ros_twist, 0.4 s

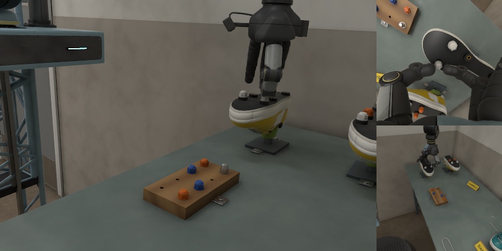R 593 298 957, 0 0 -100, -44 90 0, 15, tips 0 -20 158, 30 125 157, 0 18 160, -30 123 159. Camera 819 -349 1083, -52 80 -30, 83 55 6

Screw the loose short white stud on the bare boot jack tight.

twist: {linear: {x: -0.002, y: 0.000, z: -0.006}, angular: {x: 0.02, y: -0.01, z: 1.85}}
gripper: {position: 0.015}
thumb: {thumb_x: 0.000, thumb_y: 0.000, thumb_z: 0.000}
index: {index_x: 0.000, index_y: 0.000, index_z: 0.000}
middle: {middle_x: 0.000, middle_y: 0.000, middle_z: 0.000}
ring: {ring_x: 0.000, ring_y: 0.000, ring_z: 0.000}
